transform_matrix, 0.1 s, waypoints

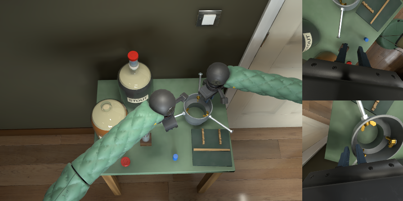R 841 9 107, 0 0 -100, -42 91 0, 19. L 719 226 213, 3 -15 -99, -98 -19 0, 30. Base. Camera 299 372 1297, 44 -8 -90, -19 -98 0
right matrix: -0.906 -0.422 0.001 0.841 -0.422 0.906 0.000 0.009 -0.001 0.000 -1.000 0.107; gripper: 0.019
left matrix: 0.185 -0.982 0.029 0.719 -0.971 -0.187 -0.147 0.226 0.150 0.000 -0.989 0.213; gripper: 0.030
base: 0.000 0.000 0.000

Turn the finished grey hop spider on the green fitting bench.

right matrix: -0.903 -0.430 -0.001 0.841 -0.430 0.903 -0.006 0.010 0.004 -0.005 -1.000 0.105
left matrix: 0.185 -0.982 0.028 0.719 -0.970 -0.187 -0.156 0.226 0.158 0.002 -0.987 0.212
base: 0.000 0.000 0.001
